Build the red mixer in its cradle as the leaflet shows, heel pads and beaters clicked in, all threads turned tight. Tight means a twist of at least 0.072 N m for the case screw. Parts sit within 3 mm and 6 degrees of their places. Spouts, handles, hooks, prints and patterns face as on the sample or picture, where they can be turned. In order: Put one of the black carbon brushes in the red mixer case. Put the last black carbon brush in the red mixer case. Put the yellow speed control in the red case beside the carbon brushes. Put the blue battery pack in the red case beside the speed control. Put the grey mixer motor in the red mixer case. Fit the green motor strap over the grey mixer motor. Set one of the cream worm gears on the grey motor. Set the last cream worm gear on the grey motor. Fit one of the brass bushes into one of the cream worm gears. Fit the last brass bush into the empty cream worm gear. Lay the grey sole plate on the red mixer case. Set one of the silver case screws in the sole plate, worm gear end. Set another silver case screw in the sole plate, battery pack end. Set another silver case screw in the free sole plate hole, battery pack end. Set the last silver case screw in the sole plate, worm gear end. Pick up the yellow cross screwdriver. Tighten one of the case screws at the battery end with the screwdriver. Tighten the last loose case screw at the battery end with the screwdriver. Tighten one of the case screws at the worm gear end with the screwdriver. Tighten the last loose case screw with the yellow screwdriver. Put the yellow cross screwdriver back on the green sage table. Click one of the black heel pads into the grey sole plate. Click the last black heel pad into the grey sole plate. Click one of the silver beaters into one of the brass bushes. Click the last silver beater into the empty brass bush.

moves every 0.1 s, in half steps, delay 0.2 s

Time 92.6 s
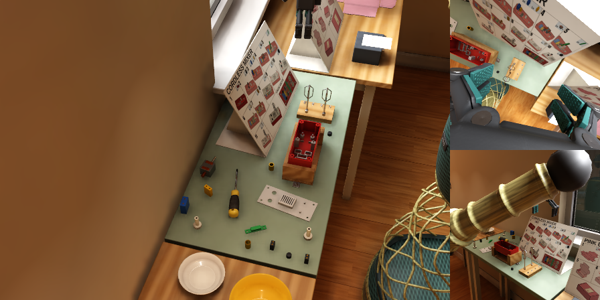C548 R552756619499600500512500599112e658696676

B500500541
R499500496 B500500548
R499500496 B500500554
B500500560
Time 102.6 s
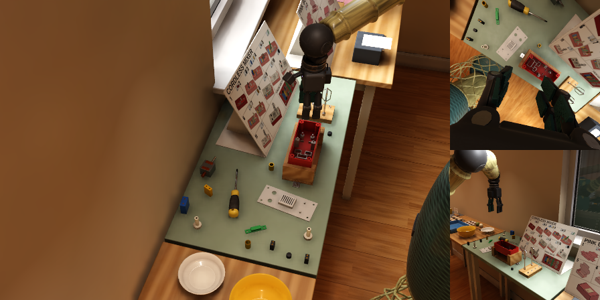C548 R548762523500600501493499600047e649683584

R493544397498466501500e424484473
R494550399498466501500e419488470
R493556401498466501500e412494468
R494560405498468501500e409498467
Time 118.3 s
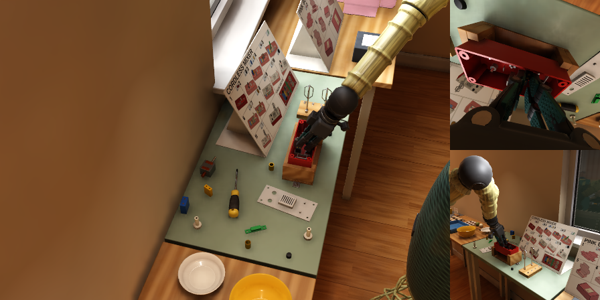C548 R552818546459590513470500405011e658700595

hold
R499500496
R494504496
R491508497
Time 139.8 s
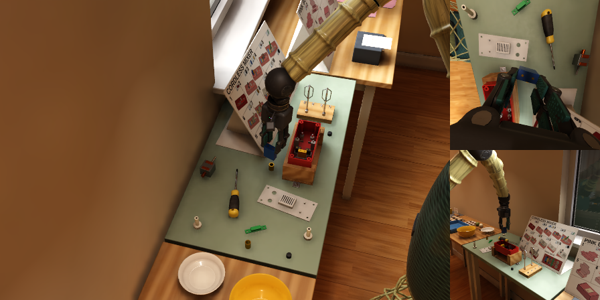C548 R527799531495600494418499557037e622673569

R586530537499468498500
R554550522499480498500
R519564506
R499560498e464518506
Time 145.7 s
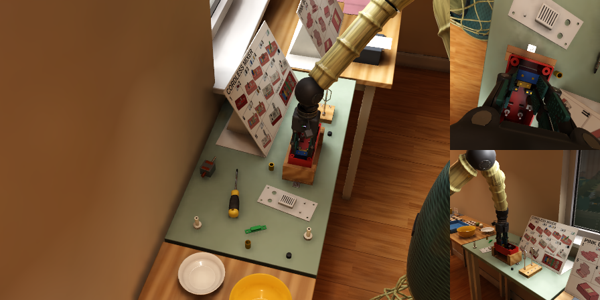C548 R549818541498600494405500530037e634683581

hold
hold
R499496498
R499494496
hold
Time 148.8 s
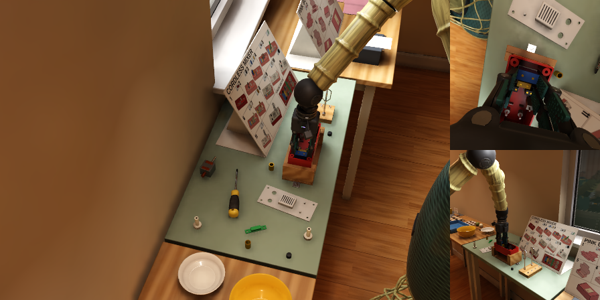C548 R549818540499600495405500530037e632682580

hold
R498502501
R498508501
R498510501
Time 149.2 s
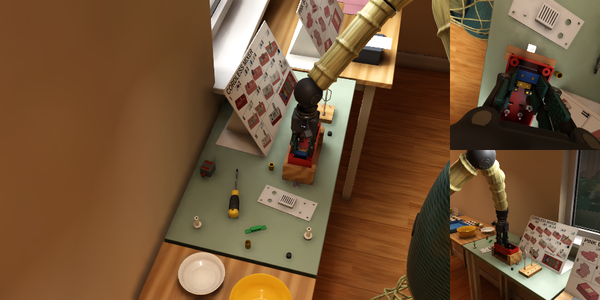C548 R549818540499600494404501529037e632682580

R500498500
hold
hold
hold
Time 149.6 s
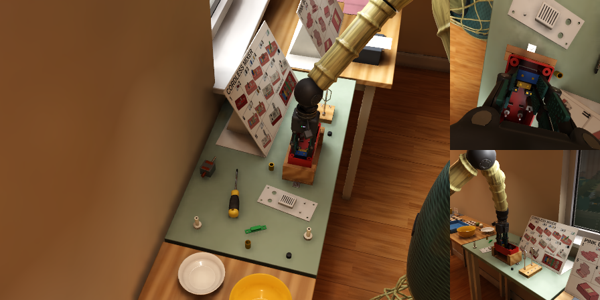C548 R549819541499600494404500530037e633682581

hold
hold
R498502501
R500506500
R500508500
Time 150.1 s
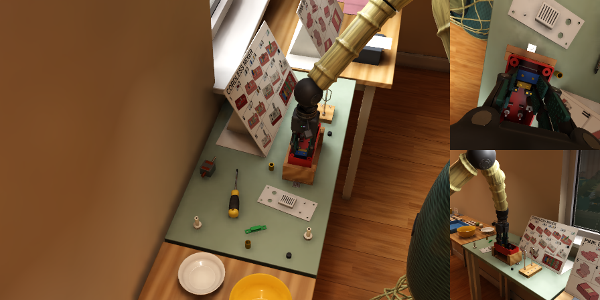C548 R549819541499600494404500530037e632682580

R500512500
R499514498
R497516499
R499520498
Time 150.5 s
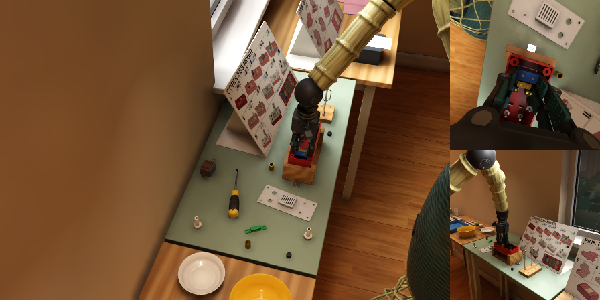C548 R549819541498600494404500530037e632682581

R498500501
hold
R497500499
hold
hold
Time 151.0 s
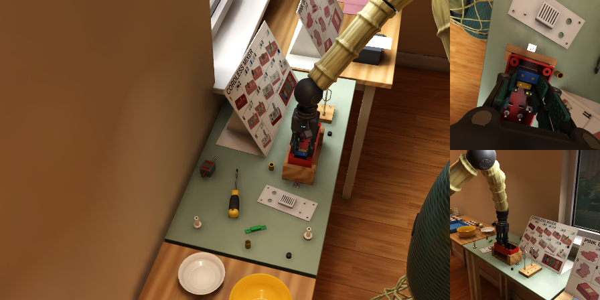C548 R549819541499600494404501529037e632682580

hold
R498500501500500500500
R498502501500500500510
R500502500500500500505
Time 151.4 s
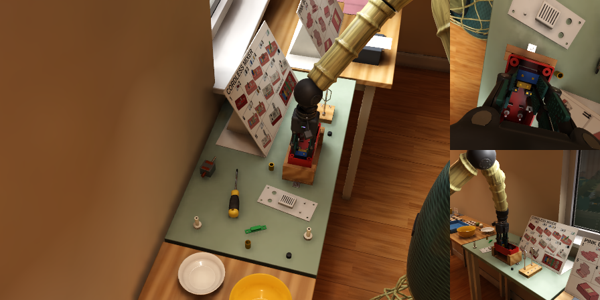C548 R549819541499600494404501529037e632682580

hold
hold
R499496498
R499480498
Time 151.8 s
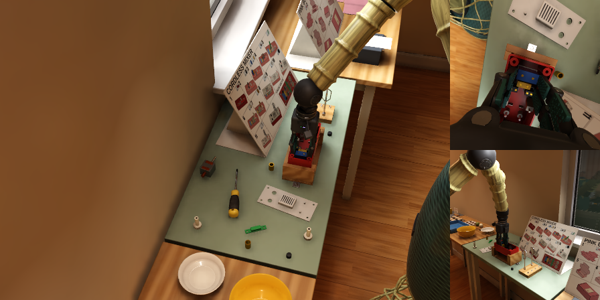C548 R549819541499600494404501529042e632682580

R496464499500502500500
R475458500500508500500
R449462500502518499523
R422474500502536499500e443482468
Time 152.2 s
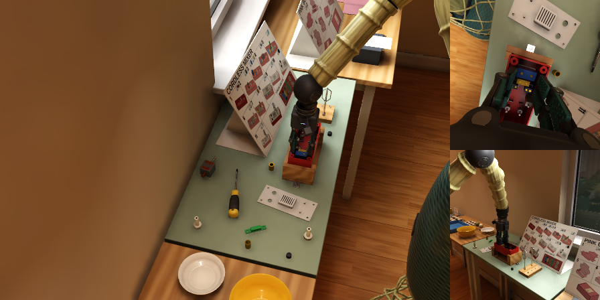C548 R548814541499600494405501531042e634681580

R403484500502554499500e421484459
R397492500502562499500e410484450
R397498500503562501500e408488444
R397500500503562501500e407494442
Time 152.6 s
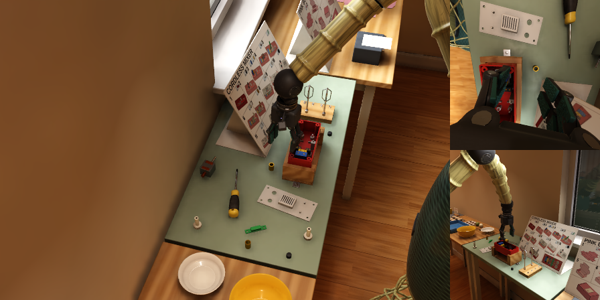C548 R528809541498600496422501563065e618676570

R397504500502562499500e407502442
R395508501502562499500e407510442
R395512501503562501500e409516442
R397514500503562501500e409522442
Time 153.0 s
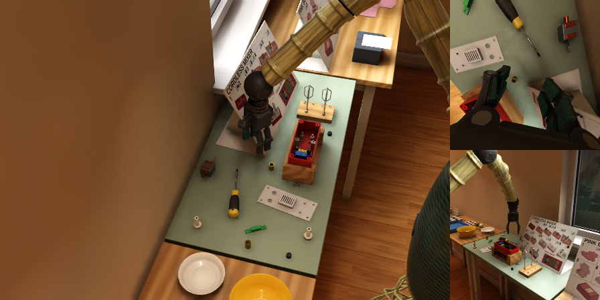C548 R508810541498600498453501588065e603676561

R399520500502562499500e410532443
R399528502502562499500e410540443
R404536502502562499500e415548446
R418544502502556499500
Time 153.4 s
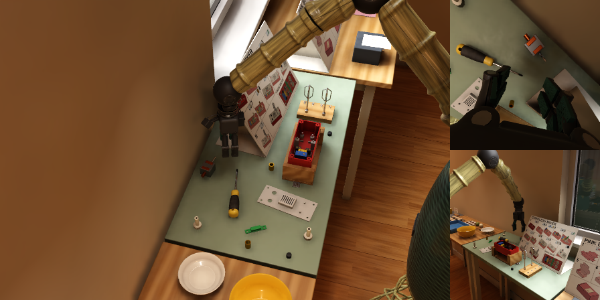C548 R486814541499600499498501600065e584681549

R437550500501550502500
R461546502501538502500
R482538504501526502500
R496522501501514502500
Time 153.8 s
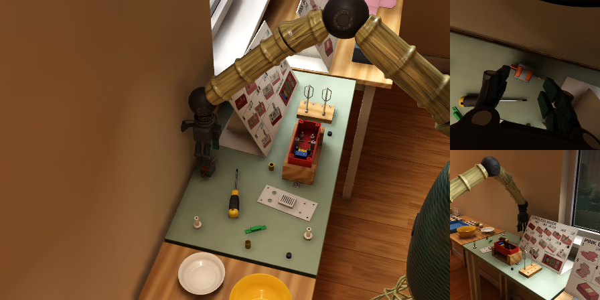C548 R470823541500600500538500593065e567692539

hold
hold
hold
R500500500
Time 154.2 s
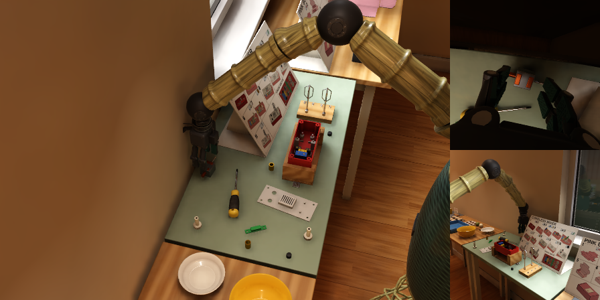C548 R469827541500600500546500589065e563696536

hold
R502504499500500500490
R507516496
R509526495
R505528496502500499500
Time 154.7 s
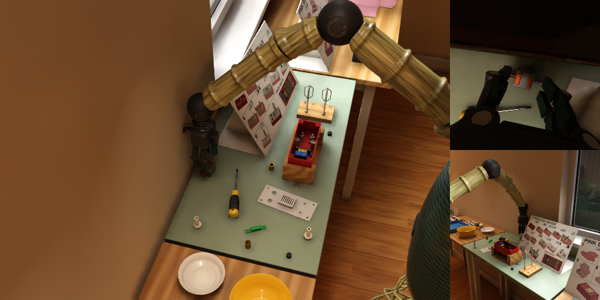C548 R469828541500600500546500589055e563696536

R501524497
R501518497
R500510500
R500504500
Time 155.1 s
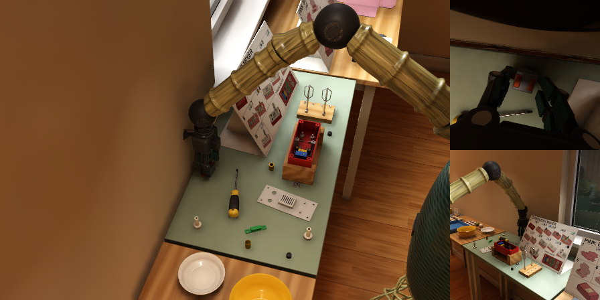C548 R470834540500600501546499589055e561698536

hold
R500500500500500500478
hold
hold
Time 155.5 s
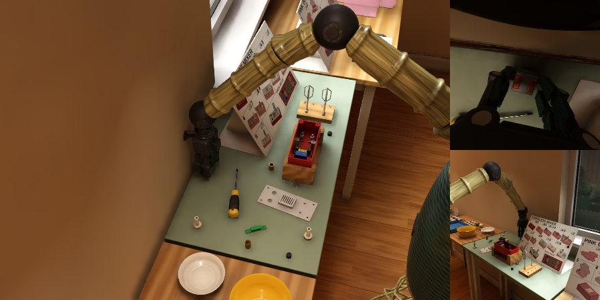C548 R470835540500600501546499589055e561699536

hold
R501496497
R502476499
R504452501
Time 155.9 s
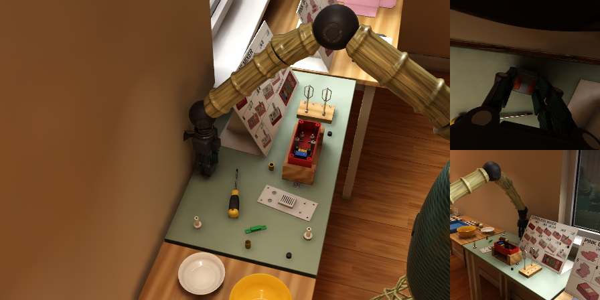C548 R470835540500600501546499589042e561699536

R520428502500498500500e537452509
R537414503500496500500
R559414508500496500500
R580422514499494498500
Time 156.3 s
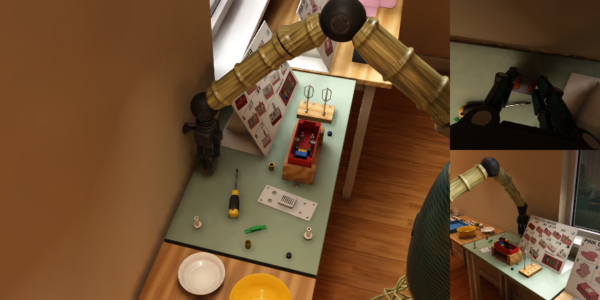C548 R473824541500600501545499589042e565693536

R593436514497494499500
R600448516497494499500
R607460517499494498500e587442526
R609468517501494497500e586448524
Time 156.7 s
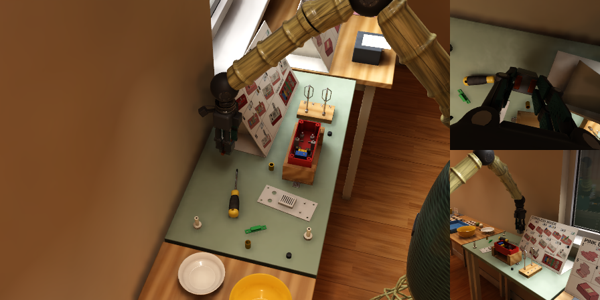C548 R490809543499600500541500591042e581676539

R611474516499494498500
R613482517499494498500
R613488517499494498500
R613494517499494498500
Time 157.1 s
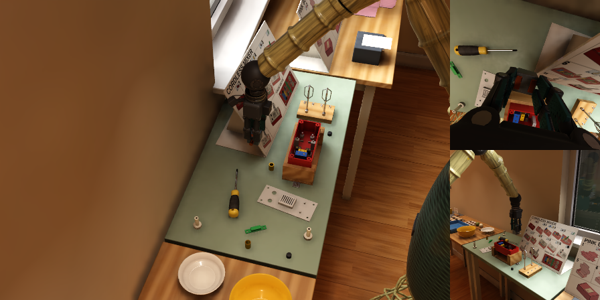C548 R513803547500600500537500593042e599665544

R613502517499494498500e580474518
R613510516501494497500e575480517
R602520515e559486514
R586528512500496500500e539494510
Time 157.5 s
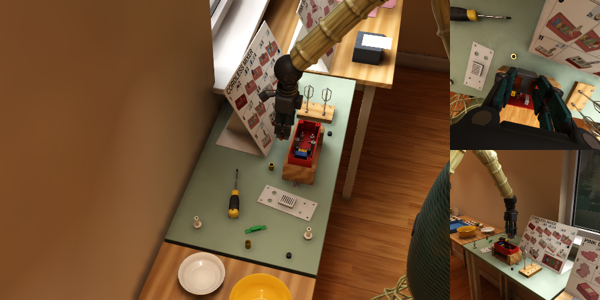C548 R537803551500600500532500595042e617657548

R555534507e511502509
R524536503e487508506
R506524500
hold
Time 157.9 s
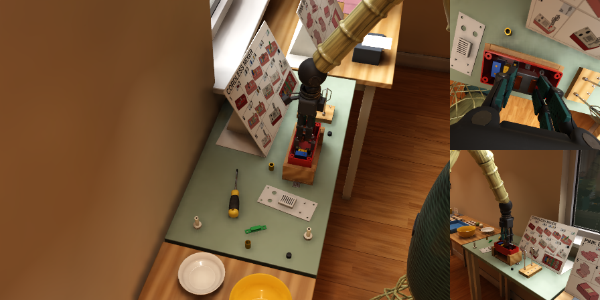C548 R553810553499600500530500595042e625656551

hold
R502496499
hold
R499502498
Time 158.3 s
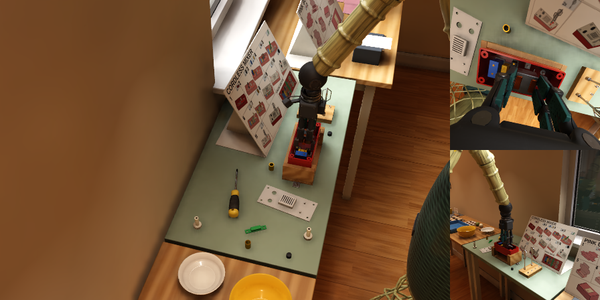C548 R553811553500600500530500595042e624657551

R500506494
R502508493
R501508497
R500508500
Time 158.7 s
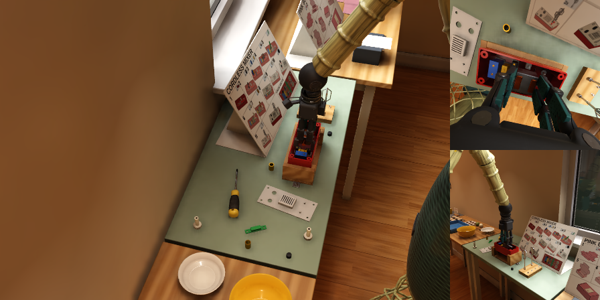C548 R553813553500600500530500595042e623657551

R500510500
R500510500
R500508500501500497500
R500508500
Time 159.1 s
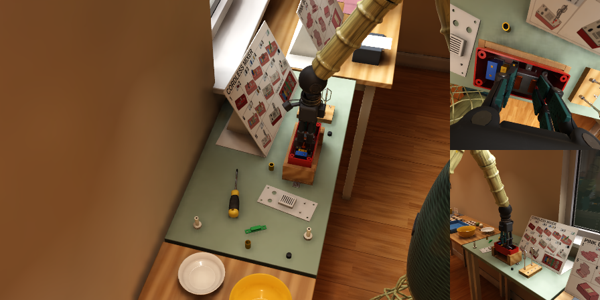C548 R553815553500600500530500595042e621658551

R499510498
R501510497
R502508499
R500508500
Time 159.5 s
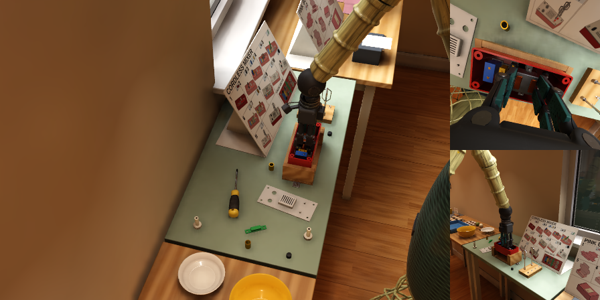C548 R553818553501600500530499595042e618659551

R500510500
R499510498
R501508497
R502504499
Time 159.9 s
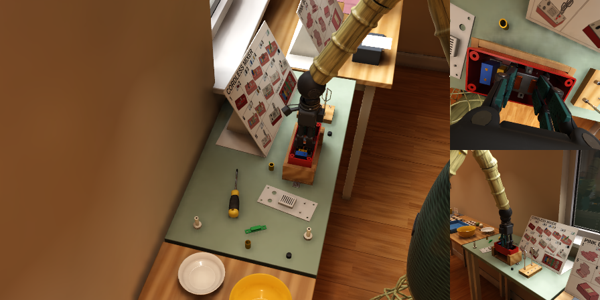C548 R553820553501600500530499595042e616660551

hold
hold
hold
hold
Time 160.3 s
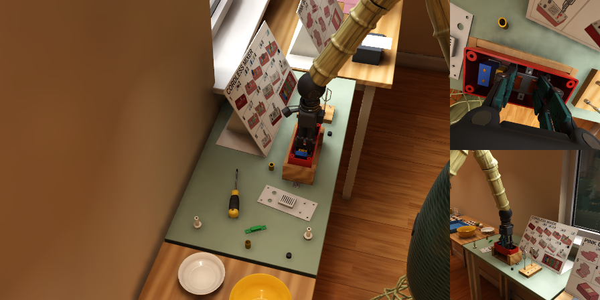C548 R553821553501600500530499595042e615660551

R499496498501498502510
R499496498501498502504
R499498498500500500500
hold
R500498500
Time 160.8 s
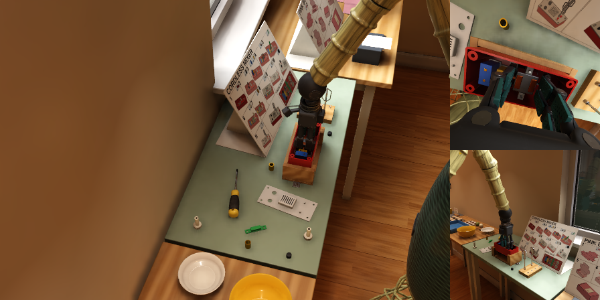C548 R553821552500600501529499596046e615660551

R500482500
R499466496
R493456485e532484494
R482456472500498500500
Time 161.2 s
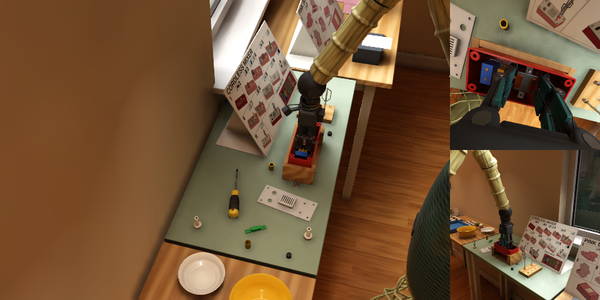C548 R553818553500600500530500595046e616659551

R466468448500492500500
R452480425500486500500
R443490411499484498500
R443496411499482498500e448504469
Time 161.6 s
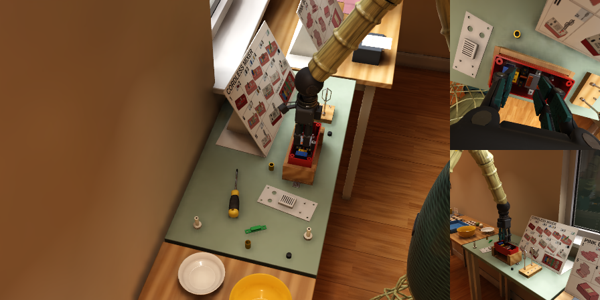C548 R548811544500600501526499597046e620656547

R444502413498482501500e446508469
R446506413498482501500e444510466
R443506409498482501500e442512464
R443510409498482501500e439516463
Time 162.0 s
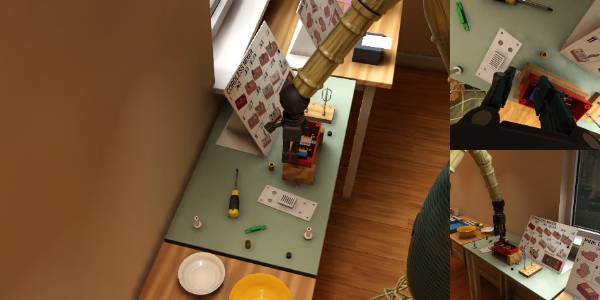C548 R536810526501600501513499599046e608656538

R443514411499484503500e439518461
R444520413499484503500e439522461
R444524413500482500500e436526460
R445530415500482500500
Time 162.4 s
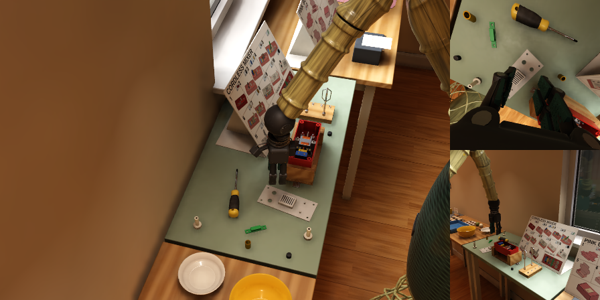C548 R525812506500600501501499600046e595659529

R447538416498482501500
R452546423499482503500
R460554437499484503500
R470558453498486501500
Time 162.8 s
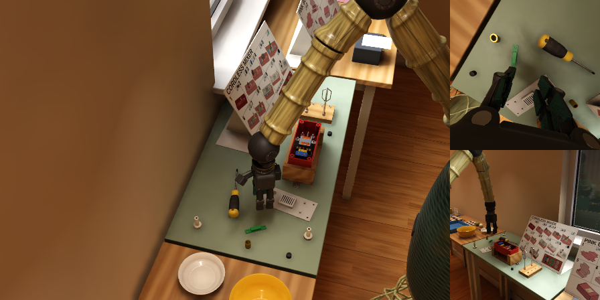C548 R513820488501600501487499599046e580665520

R482552472498490501500
R492540488499492503500
R499522496
hold
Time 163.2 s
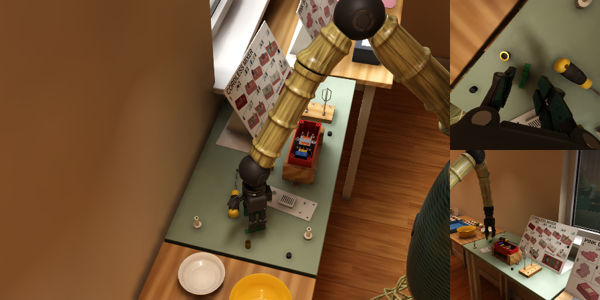C548 R507831479501600500478500598046e568674513

hold
hold
hold
R505512503502500499479
